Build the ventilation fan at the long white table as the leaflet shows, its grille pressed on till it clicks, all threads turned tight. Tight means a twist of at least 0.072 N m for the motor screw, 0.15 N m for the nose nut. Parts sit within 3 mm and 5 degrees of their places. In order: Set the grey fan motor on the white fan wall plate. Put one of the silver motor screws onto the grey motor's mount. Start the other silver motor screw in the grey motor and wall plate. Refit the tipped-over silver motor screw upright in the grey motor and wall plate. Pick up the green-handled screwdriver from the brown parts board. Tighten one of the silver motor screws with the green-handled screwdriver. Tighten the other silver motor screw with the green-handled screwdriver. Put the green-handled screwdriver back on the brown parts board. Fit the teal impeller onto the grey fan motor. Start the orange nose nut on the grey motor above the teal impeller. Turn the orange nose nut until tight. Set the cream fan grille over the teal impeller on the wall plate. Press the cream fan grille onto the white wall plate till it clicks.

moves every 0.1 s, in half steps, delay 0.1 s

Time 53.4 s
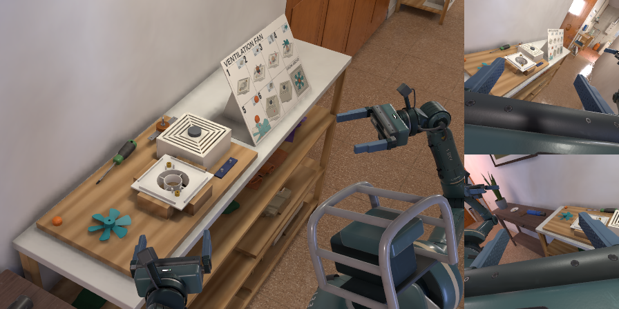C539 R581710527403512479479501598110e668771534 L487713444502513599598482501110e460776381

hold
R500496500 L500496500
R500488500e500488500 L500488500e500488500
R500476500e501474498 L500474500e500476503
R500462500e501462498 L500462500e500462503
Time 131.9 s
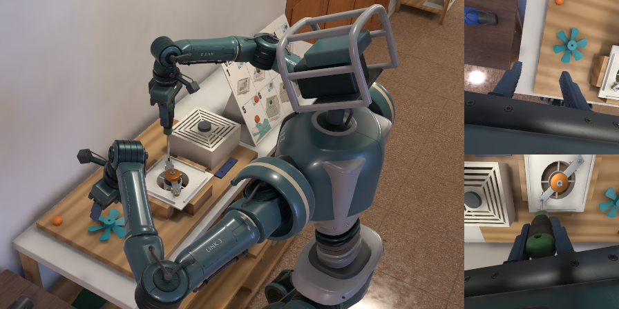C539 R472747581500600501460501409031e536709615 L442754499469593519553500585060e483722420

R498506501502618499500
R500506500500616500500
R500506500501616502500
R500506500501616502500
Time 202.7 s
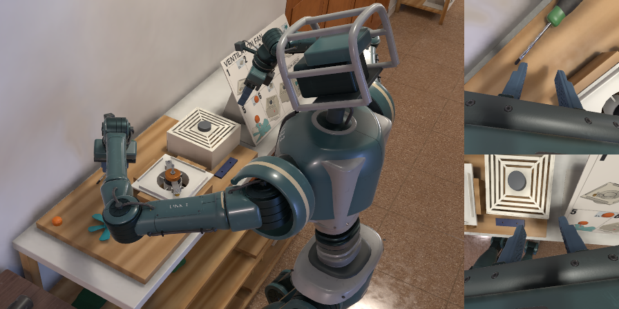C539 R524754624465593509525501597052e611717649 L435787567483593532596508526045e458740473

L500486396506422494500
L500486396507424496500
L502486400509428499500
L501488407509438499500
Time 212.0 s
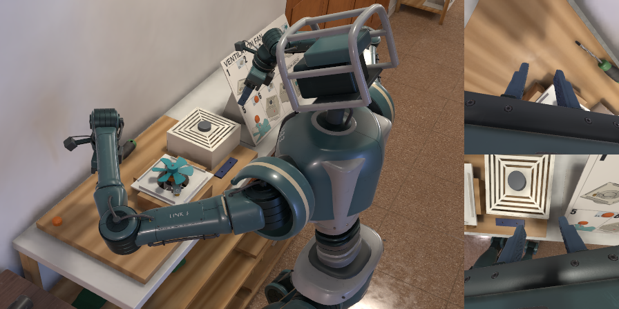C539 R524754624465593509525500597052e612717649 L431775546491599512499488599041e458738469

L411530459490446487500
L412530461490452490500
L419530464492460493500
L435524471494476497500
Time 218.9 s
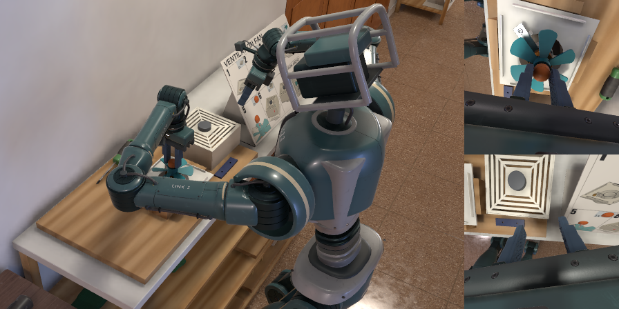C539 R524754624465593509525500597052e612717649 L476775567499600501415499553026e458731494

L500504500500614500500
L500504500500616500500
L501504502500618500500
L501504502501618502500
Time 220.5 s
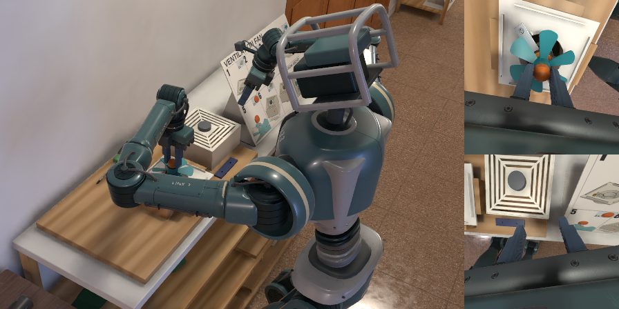C539 R524754624465593509525500597052e612717649 L477775567500600499581499441026e458728495

L499502498500616500500e499492498
L499502498500614500500
L499502498500614500500
L499502498501614502500
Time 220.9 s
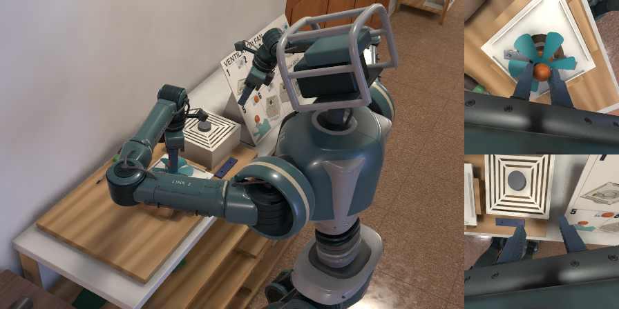C539 R524754624465593509525500597052e612717649 L477775567500600499510499401026e457727495

L499502498501616502500
L499502498500616500500
L500502500500616500500
L498502501500616500500
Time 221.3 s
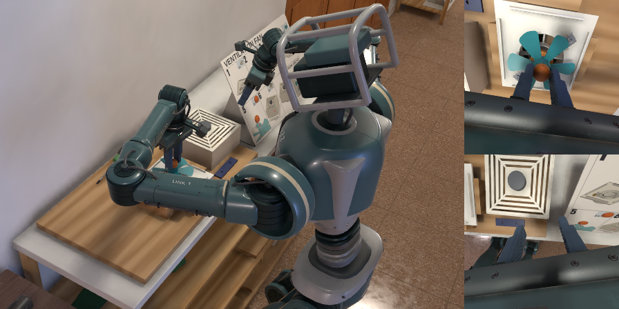C539 R524754624465593509525500597052e612717649 L477775567499600499434499425026e457727494

L498502501502616499500
L498502501502608499500
L498502501500570500500
hold
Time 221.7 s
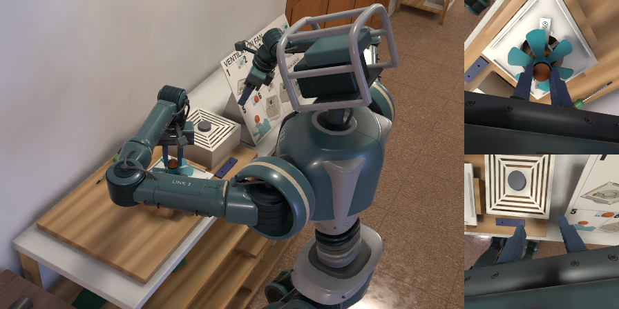C539 R524754624465593509525500597052e612717649 L477775567499600500400499497026e457727494

hold
hold
L500502500500500500510
hold
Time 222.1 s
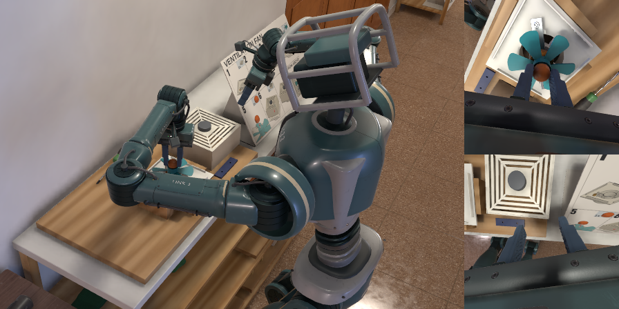C539 R524754624465593509525500597052e612717649 L477775567499600500400499509026e457727494

hold
hold
L500500500500472500500
L500500500500426500500
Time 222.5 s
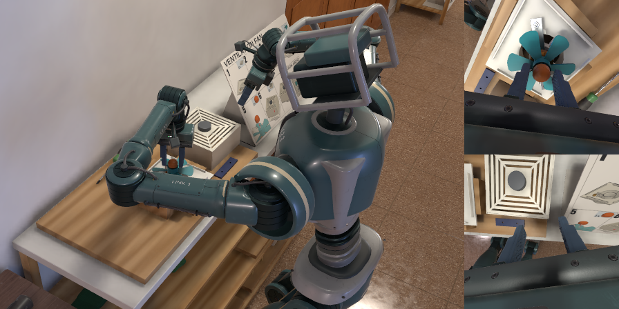C539 R524754624465593509525500597052e612717649 L477775567499600500400499509036e457727494

L500500500500392500500
L500498500500380500500
L501498502500376500500e500494504
L501500502500376500500
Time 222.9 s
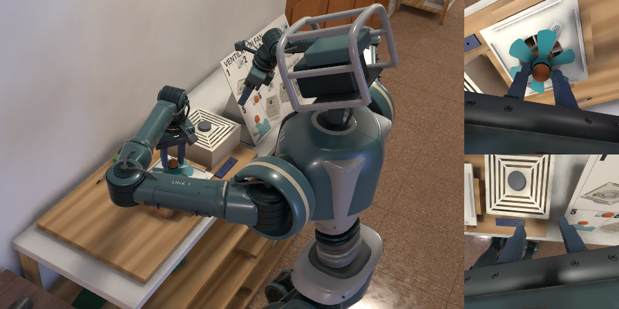C539 R524754624465593509525500597052e612717649 L477775567499600500423499437036e457727494

L500500500499376498500
L500498500499376498500
L500500500500376500500
L501500502500378500500
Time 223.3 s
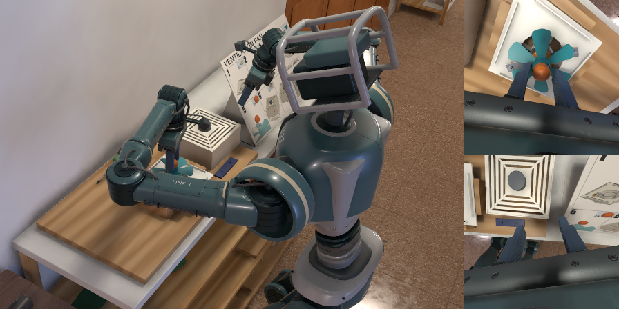C539 R524754624465593509525500597052e611717649 L477775567500600499490499401036e457727495

L500500500500378500500
L500500500499376498500
L500500500499376498500
L500500500500376500500
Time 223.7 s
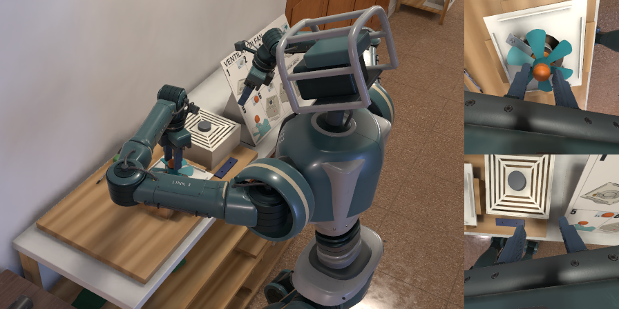C539 R524754624465593509525500597052e611717649 L477775567500600499570499428036e457727495

L500500500500376500500
L500500500500376500500
L498500501499378498500
L498500501499378498500
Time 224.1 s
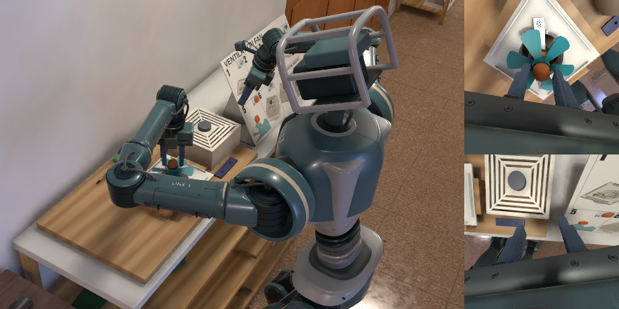C539 R524754624465593509525500597052e611717649 L477775567501600500598499521036e457728494

L500500500500378500500
L500500500500376500500
L500500500499376498500
L500500500499376498500
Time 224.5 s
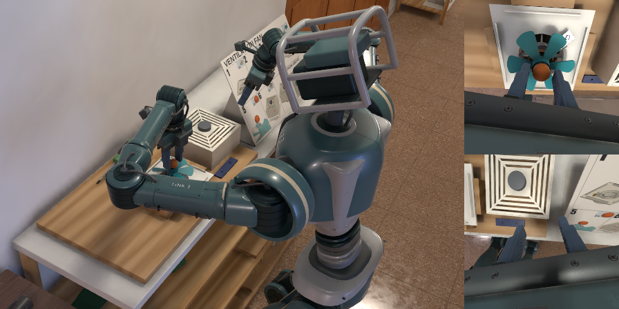C539 R524754624465593509525500597052e611717649 L477775567501600501556499583036e457729494

L499500498497376499500
L499500498498378501500
L500500500500378500500
L500500500500378500500
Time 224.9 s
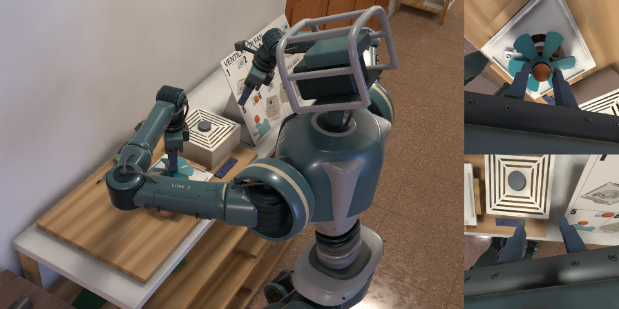C539 R524754624465593509525500597052e611717649 L476775567500600501471499596036e457730494

L500500500499402498496
L500500500499450498500
L500500500500486500496
L500500500500498500496
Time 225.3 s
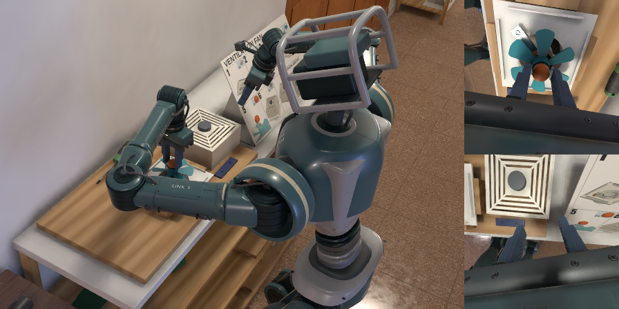C539 R524754624465593509525500597052e611717649 L476775567500600501419499558032e457730494

L500500500500500500496
L500500500500502500496
L500500500500502500496
hold
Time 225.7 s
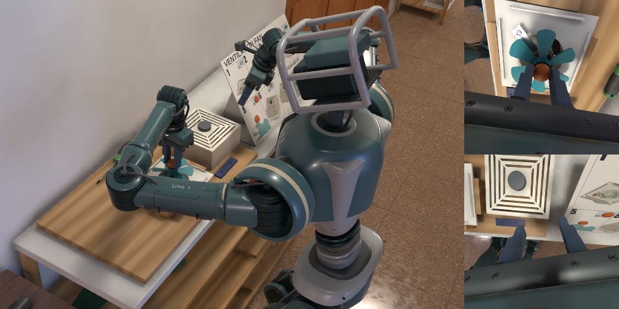C539 R524754624465593509525500597052e611717649 L476775567500600501418499557026e457730494

L500500500500526500496
L500500500501574502500
L500500500501610502500
L501500502500622500505
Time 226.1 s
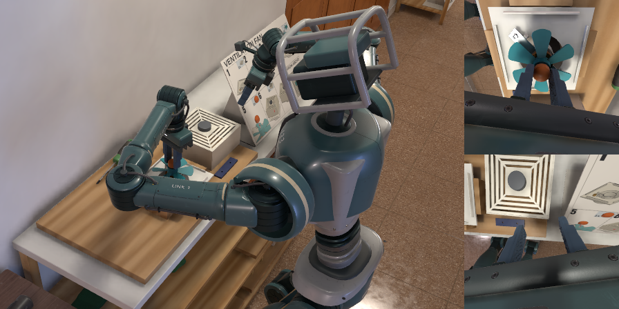C539 R524754624465593509525500597052e611717649 L476775567500600501434499575025e457730494

L501500502500622500500
L501500502503624501500
L501500502503624501500
L501500502502624499500
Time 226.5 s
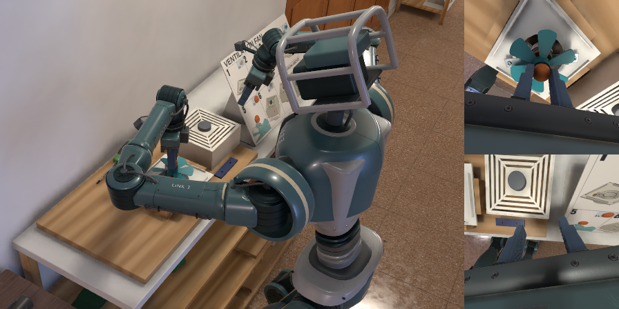C539 R524754624465593509525500597052e611717649 L476775567500600500516500599025e457730494

L502500499502624499500
L502500499502624499500
L502500499502624499500
L500500500500624500500e500492500
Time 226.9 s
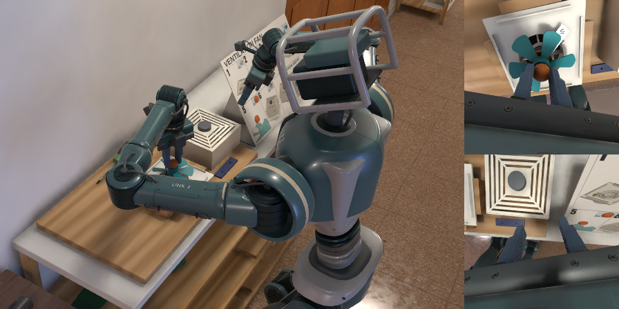C539 R524754624465593509525500597052e611717649 L477775567501600500587499550025e457729494

L500500500500626500500
L500500500503626501500
L500500500503624501500
L500500500500624500500
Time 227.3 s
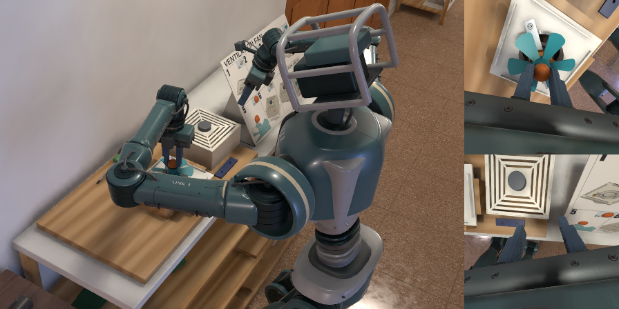C539 R524754624465593509525500597052e612716649 L477775567501600499593499464025e458728495

L500500500501624502500
L500500500501624502500
L499500498501624502500
L499500498501624502500
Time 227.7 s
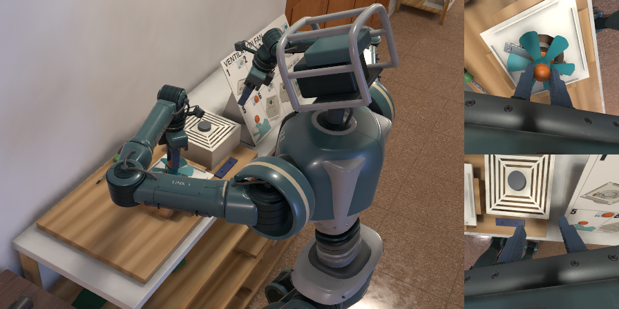C539 R524754624465593509525500597052e612717649 L477775567500600499531499405025e458728495

L500500500500624500500
L500500500500624500500
L498500501500624500500
L498500501501624502500
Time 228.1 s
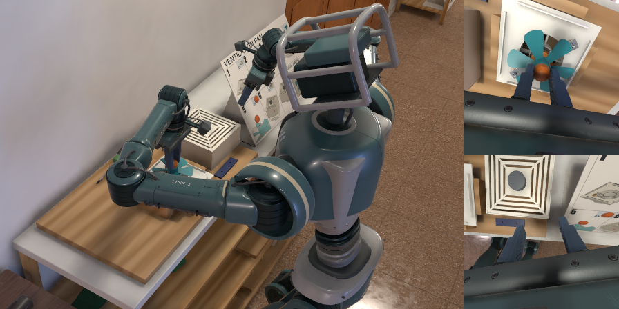C539 R524754624465593509525500597052e612717649 L477775567499600499445499416025e457727495

L498500501503626501500
L498500501502624499500
L498500501500596500500
L500500500500550500500
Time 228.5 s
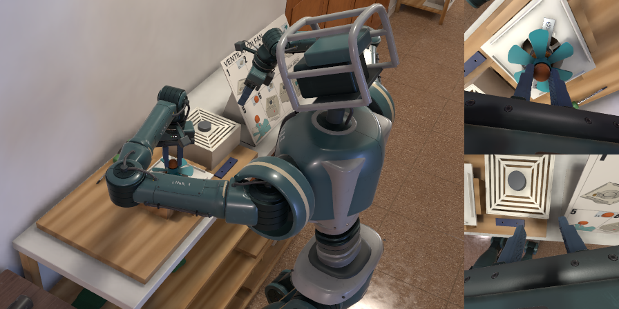C539 R524754624465593509525500597052e612717649 L477775567499600500401499490025e457727494

L500500500500516500500
hold
hold
L500500500500500500511
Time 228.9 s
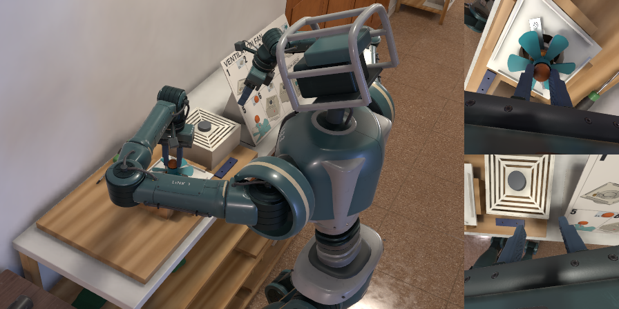C539 R524754624465593509525500597052e612717649 L477775567500600500401499513025e457727494

hold
hold
hold
L500500500500472500500e499490498
